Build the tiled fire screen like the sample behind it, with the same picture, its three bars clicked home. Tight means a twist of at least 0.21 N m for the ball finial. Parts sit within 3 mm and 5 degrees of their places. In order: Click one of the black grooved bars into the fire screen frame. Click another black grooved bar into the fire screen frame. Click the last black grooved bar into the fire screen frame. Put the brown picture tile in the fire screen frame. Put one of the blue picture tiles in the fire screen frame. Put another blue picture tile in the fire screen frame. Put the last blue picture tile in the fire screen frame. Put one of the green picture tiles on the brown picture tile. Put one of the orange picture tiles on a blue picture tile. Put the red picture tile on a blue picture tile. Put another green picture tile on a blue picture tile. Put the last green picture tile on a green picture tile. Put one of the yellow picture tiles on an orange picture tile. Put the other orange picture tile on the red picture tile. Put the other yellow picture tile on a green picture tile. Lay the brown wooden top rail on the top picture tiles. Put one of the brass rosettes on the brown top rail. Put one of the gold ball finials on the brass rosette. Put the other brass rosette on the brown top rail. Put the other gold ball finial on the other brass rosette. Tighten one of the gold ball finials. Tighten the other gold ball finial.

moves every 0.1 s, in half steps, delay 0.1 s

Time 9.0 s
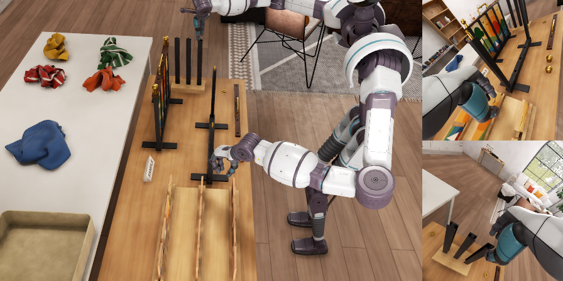C543 R500772762499600499506501600040t521528654i530588655m506588655e605721776 L532811542501600499574499433023t521464653i530420655m506420654e644740463

hold
hold
R500498498
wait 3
R500518500
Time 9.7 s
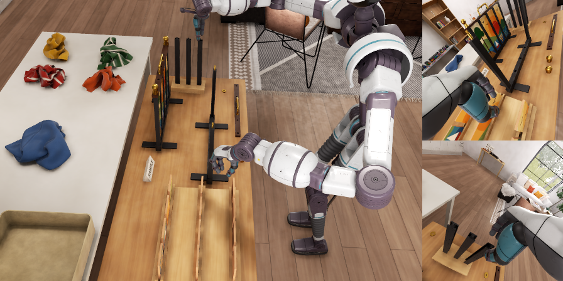C543 R500772762499600499506501600040t521528654i530588655m506588655e605721776 L532811542501600499574499433023t521464653i530420655m506420654e644740463

R502538500
R506566500
R508582502e508526500
R508596502e508530498
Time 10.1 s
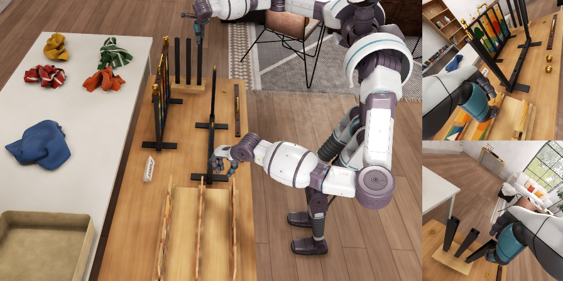C543 R500780762500600499506501600040t521528654i530588655m506588655e606724775 L532811542501600499574499433023t521464653i530420655m506420654e644740463

R506594502t500504500i500498500m500498500e506530494
R504582500t500506500i500494500m500495500e504528492
R502564500m500495500e502522494
R502548500t500505499i500497500m500499500
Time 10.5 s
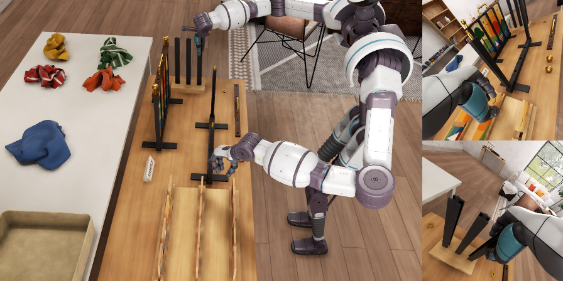C543 R501798762500600499506501600032t521532654i530585655m506585655e607730774 L532811542500600499574499433023t521464653i530420655m506420654e644740463

R502534500t501511497i500494498m500497499
R500516500t500500499i500499500m500499500
R500506500
Rt500494502
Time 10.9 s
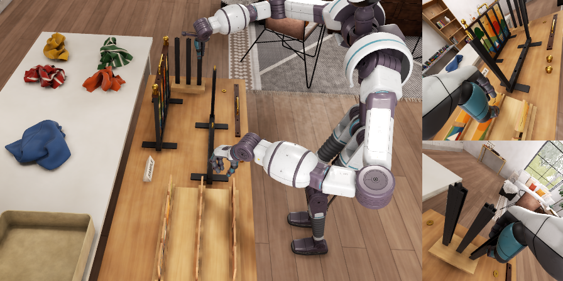C543 R501804762499600499506501600024t522538652i530581654m506582654e607732774 L532811542500600499574499433023t521464653i530420655m506420654e644740463

Rt500498501i500499500m500499500
Rt500503501i500495500m500495500
Rt500506500i500495500
Ri500495500m500495500
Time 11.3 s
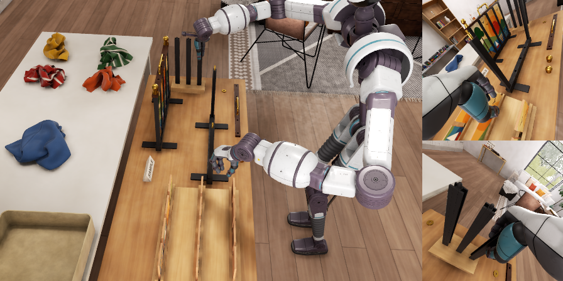C543 R501804762499600499506501600023t521535654i530579655m506580655e607733774 L532811542501600499574499433023t521464653i530420655m506420654e644740463

Rt500506500i500494500m500495500
Rt500505500i500494500m500495500
Rt500501500i500498500m500499500
Rt501511496i500493497m500498498
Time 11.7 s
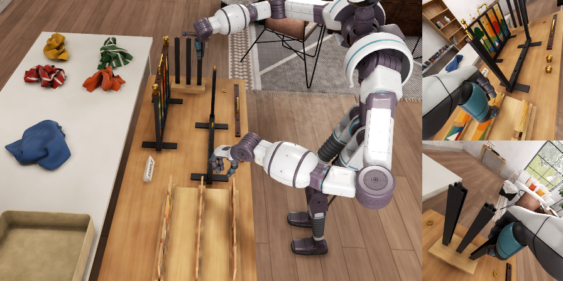C543 R501804762499600499506501600015t521539654i530574655m506575655e607733774 L532811542501600499574499433023t521464653i530420655m506420654e644740463

Rt502522492i500487494m500495497
Rt503528489i500482493m500492496
hold
Rt503527490m501491496
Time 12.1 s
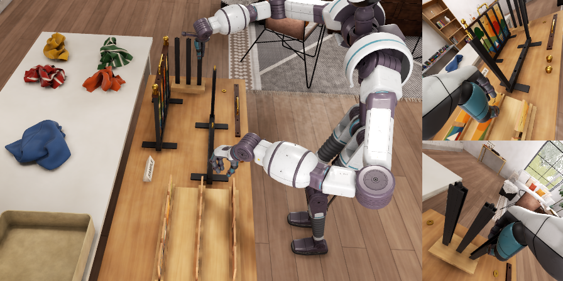C543 R501804762499600499506501600012t521542653i530573654m506575654e607733774 L532811542501600499574499433023t521464653i530420655m506420654e644740463

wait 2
R500480500
R498458498
R498446496
R500448488
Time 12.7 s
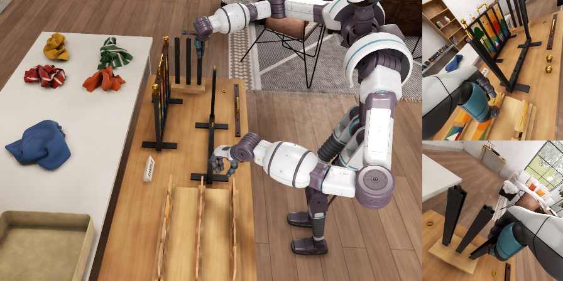C543 R501801762499600499506501600012t521541653i531573654m507575654e607732774 L532811542501600499574499433023t521464653i530420655m506420654e644740463

R505450464500496500500
R507450438500490500500e492484498
R509454410498486500500e484486494
R510458396498484500500e478490488
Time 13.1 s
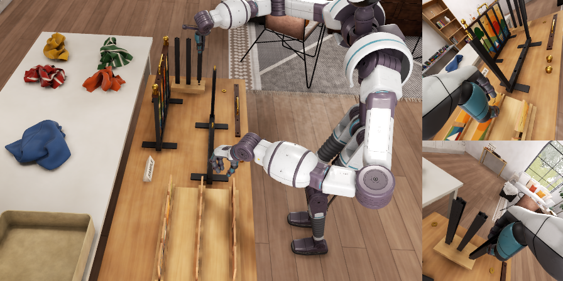C543 R502791756499600499503501600012t521541653i531573654m507575654e606729774 L532811542501600499574499433023t521464653i530420655m506420654e644740463

R510466388500482498500e472498480
R508468386500478498500e470500476
R508472384500474498500e468500473
R508482382500472498500e466504471
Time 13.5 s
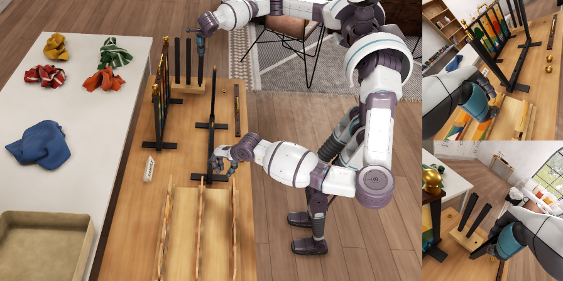C543 R503783734499600499490501600012t521541653i531573654m507575654e601728771 L532811542500600499574499433023t521464653i530420655m506420654e644740463

R506486382500470500500e466504469
R506490382498468500500e465504467
R506494382498466500500e465506465
R506498382498464498500t504527490m500491497e463508461
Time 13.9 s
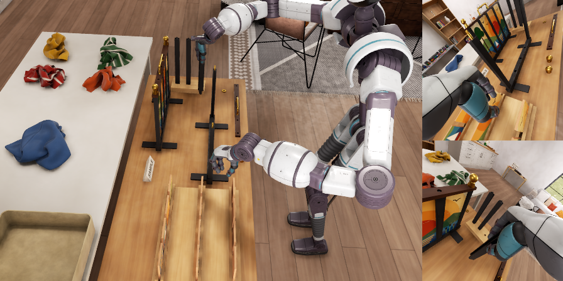C543 R505780711499600499470501595012t521541653i531573654m507575654e595728765 L532811542501600499574499433023t521464653i530420655m506420654e644740463

R504500382500462500500e463506459
R502502384500462500500e465504457
R504508382500460500500e465508455
R504508382498460500500e465508453
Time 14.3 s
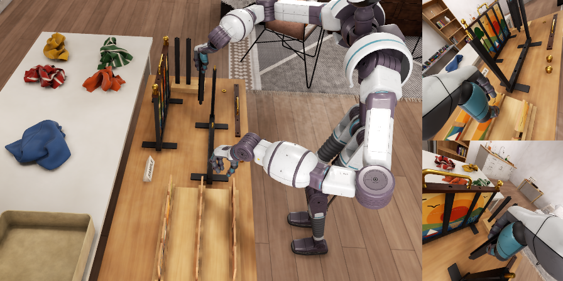C543 R505781687500600500446500584012t522541653i531573654m506575654e587730757 L532811542501600499574499433023t521464653i530420655m506420654e644740463

R506512382498460500500e465510453
R506510384498462500500e467508451
R508510384500462500500e467506447
R510510384500462500500e467506445
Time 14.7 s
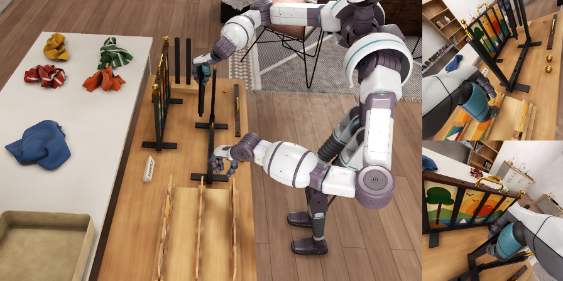C543 R506783663501600500426501567012t522541653i531573654m506575654e579731747 L532811542501600499574499433023t521464653i530420655m506420654e644740463

R512512384498462500500e469508443
R514514384498464500500e469510443
R514512384498464500500e471508440
R516514384498464500500e471510438 L500500500
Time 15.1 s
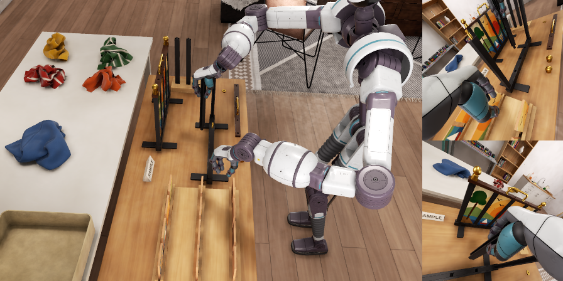C543 R508785640501600500411501545012t522541653i531573654m506575654e572733735 L532811542501600499574499433023t521464653i530420655m506420654e644740463

R518514384498466500500e473508436
R520516386498468500500e475510434
R520516388500468500500e477510434
R520514396500470502500e481508438
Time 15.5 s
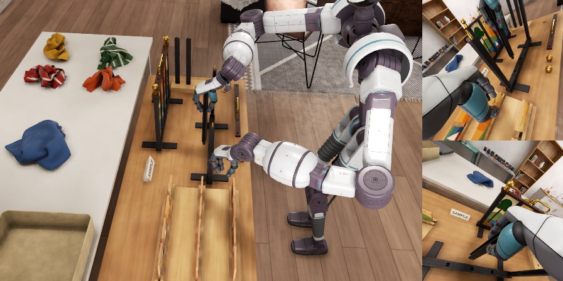C543 R511789617501600500403501523012t522541653i531573654m506575654e566735722 L532811542501600499574499433023t521464653i530420655m506420654e644740463

R515512420498478500500e487506450
R511508446498486500500
R504504474498492500500
hold
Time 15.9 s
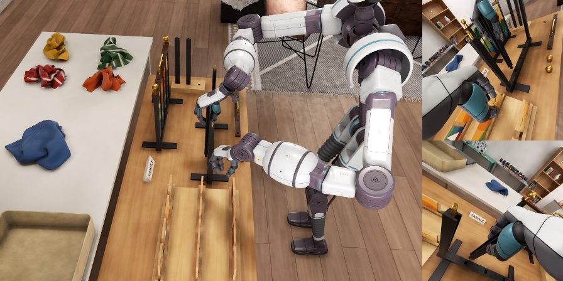C543 R514791600501600501400501507012t522541653i531573654m506575654e563736711 L532811542501600499574499433023t521464653i530420655m506420654e644740463

hold
hold
hold
hold
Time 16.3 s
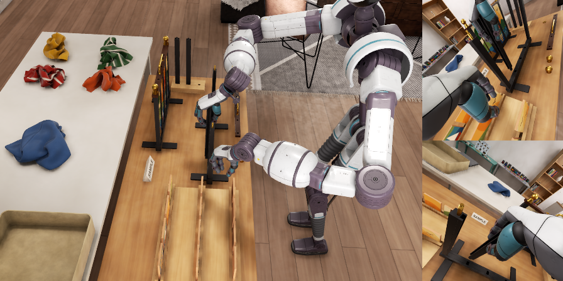C543 R514792599501600500400501505012t522541653i531573654m506575654e563736711 L532811542501600499574499433023t521464653i530420655m506420654e644740463

hold
R510500502500502500500
R522502504
R528504504500504500500
R524504502t505527490i498482493m500491496
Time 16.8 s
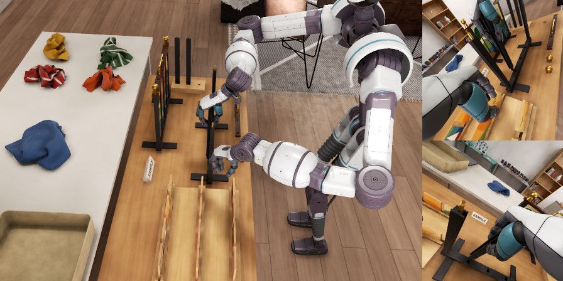C543 R516792599501600500400501506012t522541653i531573654m506575654e564737711 L532811542501600499574499433023t521464653i530420655m506420654e644740463

R516502500
R506502500
hold
hold
